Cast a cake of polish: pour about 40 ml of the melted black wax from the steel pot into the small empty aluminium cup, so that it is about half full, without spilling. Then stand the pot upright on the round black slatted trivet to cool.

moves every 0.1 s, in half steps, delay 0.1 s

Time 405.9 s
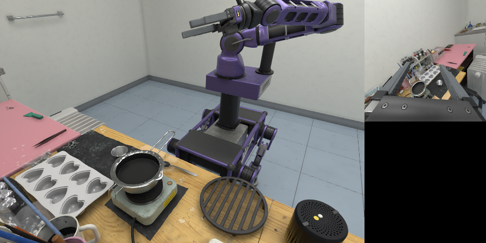C532 R502525403407515468477542588080e636526467

hold
R499506497498500499500
R499516491497498497496
R499534482492494493500
R498554473485492489495
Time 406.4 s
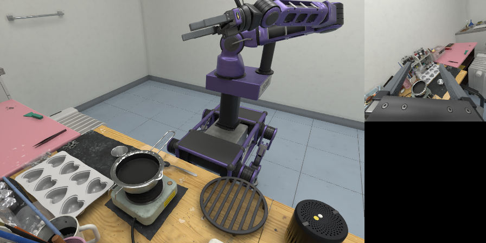C532 R501527402407516467477544587076e636526467

R496572462480490485500
R496586453478486485496
R496592451477486482500
R497594449475486481495e423400466
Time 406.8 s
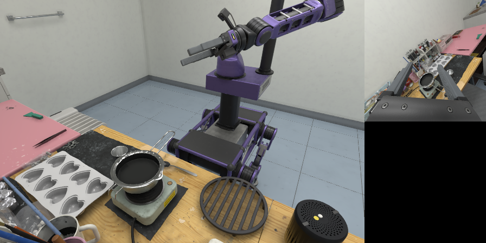C532 R500544393412520456475559577067e631515466

R498594447475486481500
R499592450475484481496
R502592449475484481500
R500592448476484479497
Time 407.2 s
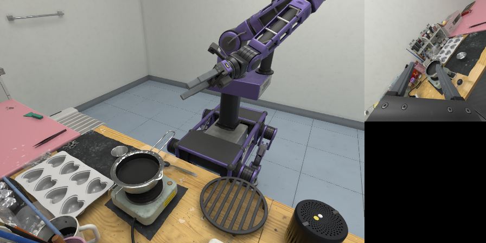C532 R500567381421521442478578559058e610499451

R501586451478484480500
R499574461481488483500
R501556470486490488500
R501536483492494493500
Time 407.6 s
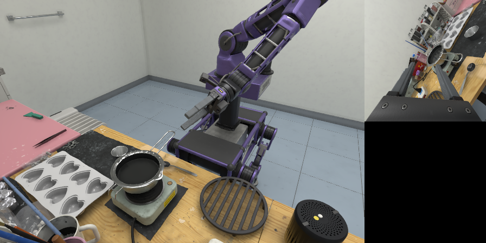C532 R500582372428520433482587546055e600503439

R499518491495496496500
R500508496
hold
hold
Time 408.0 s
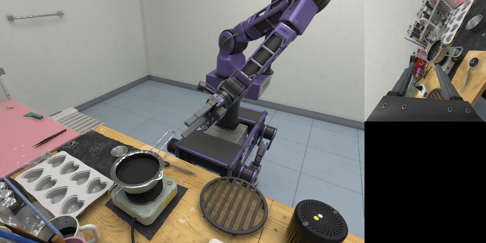C532 R499586370431520431484589542055e598507435

hold
R496502500496502498500
R491506501493504497497
R486516498488506493500
R479522498480506490500
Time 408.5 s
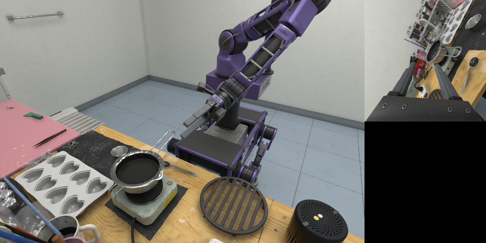C532 R498587371430519431485591540052e597508434

R473528498475508488500
R470530499473510487496
R470532499472510484500
R466530499474510485494
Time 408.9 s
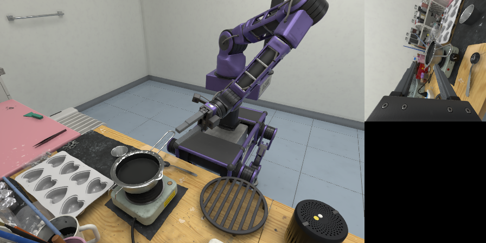C532 R493592370427513433495597524048e592515427

R455526499480508490500
R447522498487504495492
R444516499494502498500
R449512498501500498494
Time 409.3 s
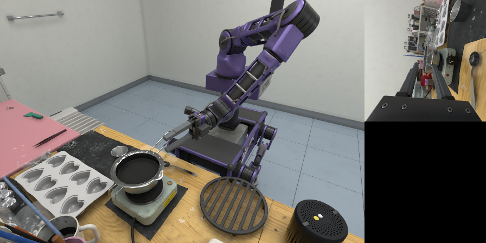C532 R482599370424508436504600507034e582524420

R461506499
R474502500500500500500
R489500500
hold
